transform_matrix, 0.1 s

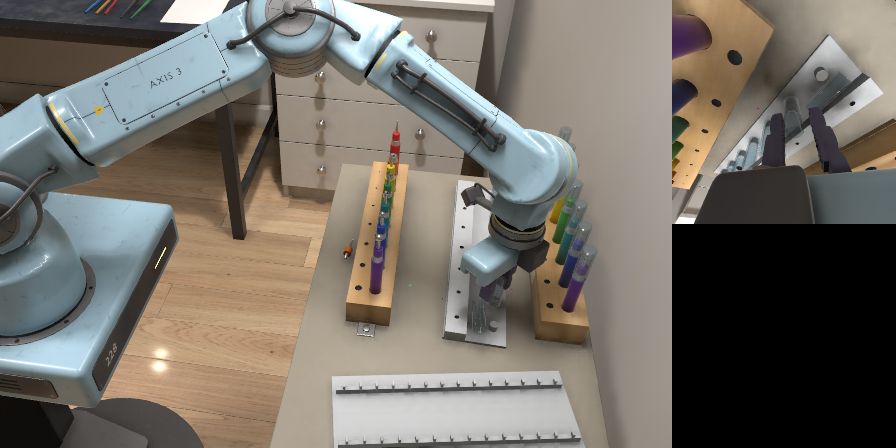R 684 124 44, -1 -1 -100, -67 -74 1, 26. Camera 546 -500 684, -11 74 -67, 99 15 1
matrix: 0.739 -0.674 -0.006 0.684 -0.674 -0.739 -0.005 0.124 -0.001 0.008 -1.000 0.044; gripper: 0.026

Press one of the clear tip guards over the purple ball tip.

matrix: 0.740 -0.673 -0.007 0.684 -0.673 -0.740 -0.005 0.124 -0.002 0.008 -1.000 0.044
